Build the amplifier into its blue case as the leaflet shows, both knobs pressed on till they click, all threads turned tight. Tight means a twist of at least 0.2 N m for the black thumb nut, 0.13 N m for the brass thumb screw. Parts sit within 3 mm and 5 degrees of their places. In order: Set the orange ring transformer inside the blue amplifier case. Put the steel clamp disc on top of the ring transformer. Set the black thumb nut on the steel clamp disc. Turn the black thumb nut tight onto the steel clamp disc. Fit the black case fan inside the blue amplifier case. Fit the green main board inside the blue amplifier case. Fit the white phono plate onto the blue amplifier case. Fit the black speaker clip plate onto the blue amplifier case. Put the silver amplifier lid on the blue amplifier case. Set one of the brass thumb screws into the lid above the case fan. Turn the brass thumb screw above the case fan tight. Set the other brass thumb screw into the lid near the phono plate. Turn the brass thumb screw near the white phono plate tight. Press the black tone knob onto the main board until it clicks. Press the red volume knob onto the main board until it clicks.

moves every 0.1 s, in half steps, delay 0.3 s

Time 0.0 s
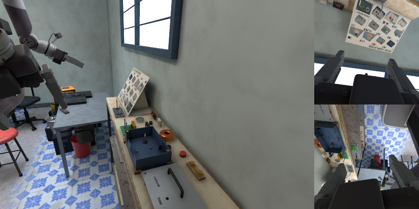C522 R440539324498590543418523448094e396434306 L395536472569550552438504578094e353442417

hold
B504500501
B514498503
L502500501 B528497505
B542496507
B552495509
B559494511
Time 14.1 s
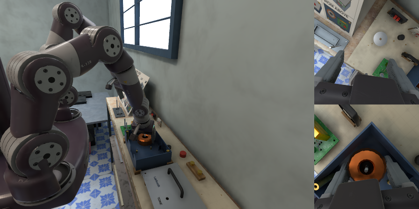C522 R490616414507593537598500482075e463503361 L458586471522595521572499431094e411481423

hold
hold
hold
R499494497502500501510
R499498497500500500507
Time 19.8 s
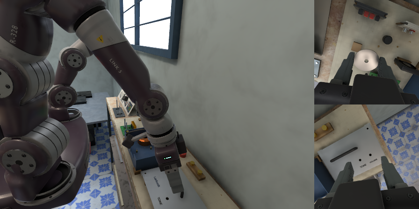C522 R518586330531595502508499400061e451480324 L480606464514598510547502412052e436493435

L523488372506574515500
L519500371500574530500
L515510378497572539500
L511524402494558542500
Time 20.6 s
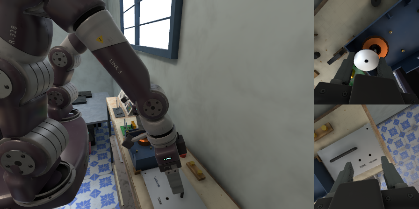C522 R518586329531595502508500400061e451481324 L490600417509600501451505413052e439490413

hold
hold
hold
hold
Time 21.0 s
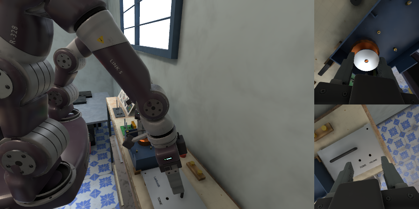C522 R518586329531595502508500400061e451480324 L490604412499600499443499418052e444493412

L497498501
hold
L497498501
hold
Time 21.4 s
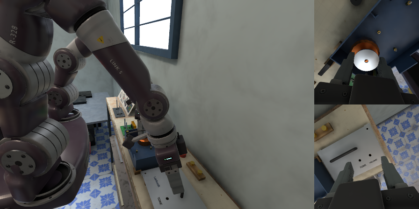C522 R518586329531595502508500400061e451481324 L490604412499600499443499418052e444493412

hold
L499502502
L499506504502500501500
L498508506
L499508504502500501500
L497510503
L497510501
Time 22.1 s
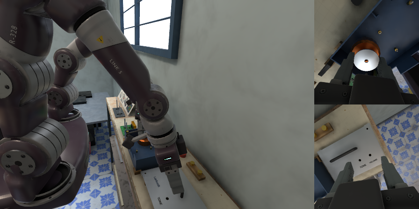C522 R518586329531595502508500400061e451481324 L490605413499600500443499418052e445494412

L497510501
L498508499
L498510499
L498510499
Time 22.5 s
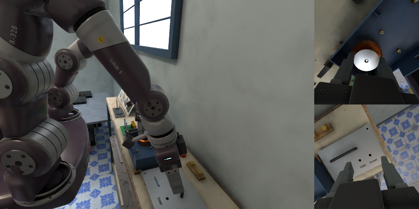C522 R518586329531595502508500400061e451481324 L490607413498600500443499418052e446495412

L497510501
L497510501
L498498499
hold
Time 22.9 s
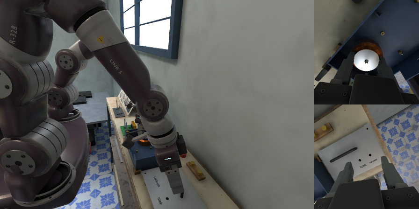C522 R518586329531595502508500400061e451481324 L490610413498600500443499418052e448496412

hold
L497498501
hold
hold
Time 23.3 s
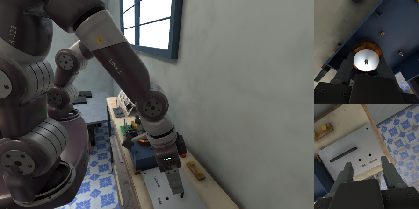C522 R518586329531595502508500400061e451481324 L490610413498600500443499418052e448497412

L498498499500500500512
hold
hold
hold
R497498501500500500497
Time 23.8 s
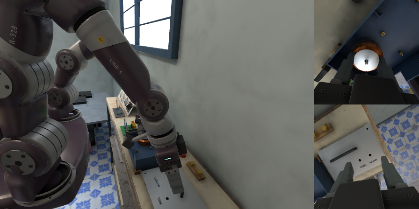C522 R518586329531595502508500400061e451481324 L490610413498600500443499418053e448497412

R499494521500494500500 L496480501
R500486549500486500495 L495456502501498496500
R500490585502474501500 L488446523501486484500
R504498616503466497494 L478448552500468464500
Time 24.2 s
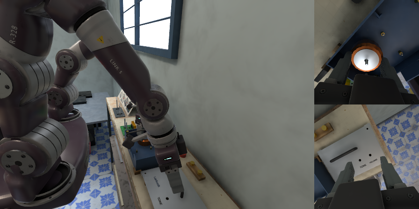C522 R518586329531595502508500400058e451481324 L490610413498600500443499418064e448497412

R507510634504464495500 L466452579500450456500
R507516640506464496495 L454454596501438460497
R506524637505466498500 L446456606498432470500
R504530635504468501500 L441460611496428480500
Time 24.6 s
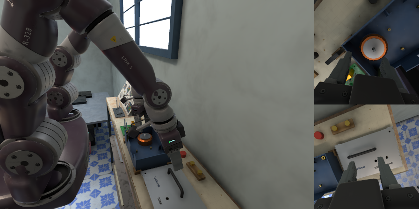C522 R519585349530595508527500404047e453481328 L487599420515599502457508410064e437489414

R506536631499472508500 L438466612494424492500
R502544628493476514500 L434470613490424499500
R501556619486478523500 L434472613489424501500
R498568609479482529500 L434476613489422501500
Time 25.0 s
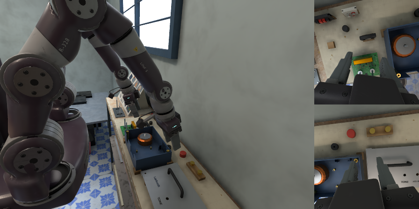C522 R520591377527595516549501413042e462485339 L476590442532594512508510401061e418482417

R498576584480486527500 L441486598493432502500
R496580554484492522500 L453500575496448501500
R496556524492496512500 L472504543500470500500
R498524506496498505500 L486500516500486500500
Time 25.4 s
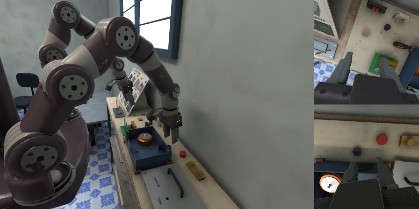C522 R520604401509599506560499420042e474499358 L463585465524595519558502419061e411481420

R499502497
L499498497502500501500
hold
hold
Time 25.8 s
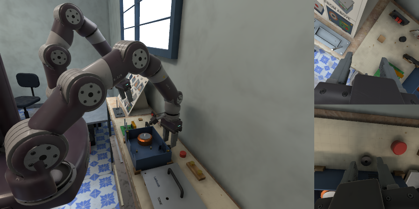C522 R520614406500600499563499422042e481511368 L458586473520595522573500431061e412482423

hold
hold
L497496497
L498496495
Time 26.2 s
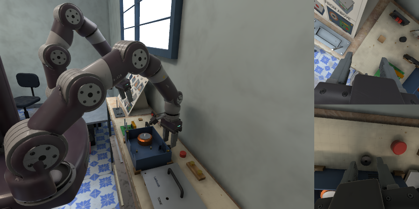C522 R520614406500600499563499422042e481511368 L458586473520595523573501431061e412482424

hold
hold
hold
R499520497
R496540499503502499494
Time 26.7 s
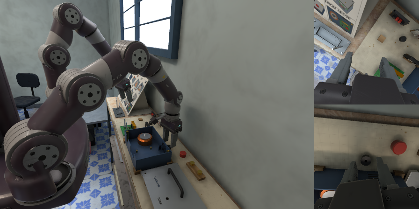C522 R519614406500600499563499422042e481511368 L458586473520595523573501431061e412481423

R496534499
R498512499
R498500499
R499498497500500500481 L497498497
hold
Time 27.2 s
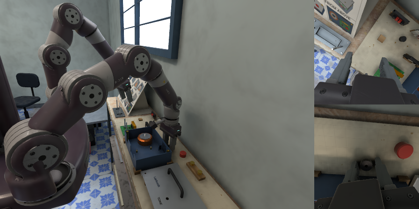C522 R519620406501600500562500422036e482514369 L458586473520595523573501431061e412482423

hold
hold
hold
hold
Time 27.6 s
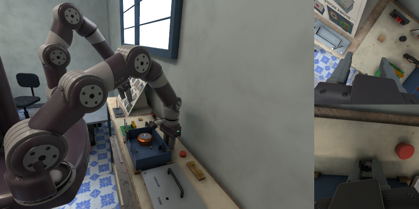C522 R519620406501600500562500422025e482514369 L458586472520595523573501431061e411481423

R498484499
R496466499500496500500
R494436500503486499500
R489414501504472495500
R482412504505446491500
R475426506504424489500
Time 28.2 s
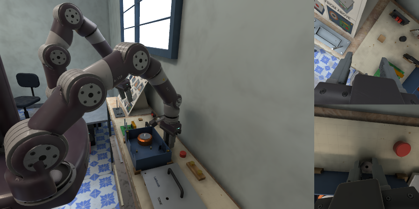C522 R519615406501600500564500423025e481512368 L458586473520595523573501431061e412481423

R472448507501414490500
R472464507501412490500
R470476507499410489500
R470482509498410489500
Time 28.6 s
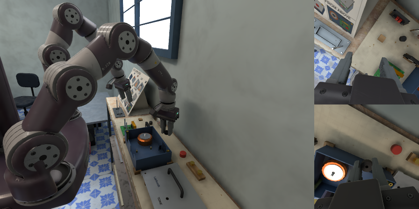C522 R515598408507600506590496457025e473501363 L458586472520595523573501431061e412481423

R470488509495412490500
R470494507495410490500
R468498506494410492500
R468502506492412493500
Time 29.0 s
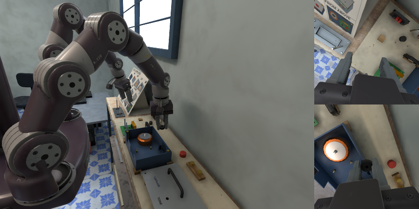C522 R509594410509599510597489520025e467496360 L458586472520595523573501431061e412482423

R468504506492412493500
R469506504491410495500
R469508504489410496500
R469512504489412496500
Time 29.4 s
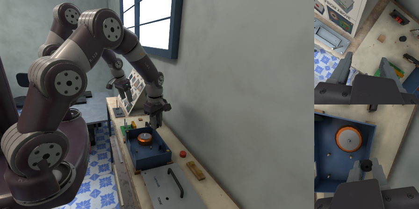C522 R503594411509599511570486570025e464494360 L458586472520595523573501431061e412482423

R467516503488412498500
R467520503487412502500
R472526503488418504500
R474530502489428507500
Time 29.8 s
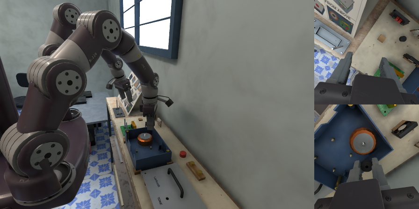C522 R496597413506600507504492600025e462495362 L458586473520595523573501431061e412482423

R483520500494456504500
R494506500497484501500
R499498497
hold
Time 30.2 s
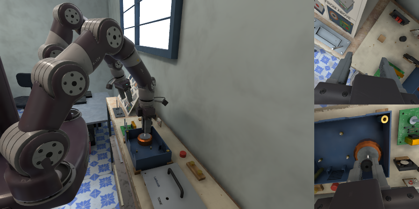C522 R491602413500600500451500587025e463498367 L458586473520595523573501431061e412482423

hold
R499502497
R496506499
R494510498
R497510497503500499500
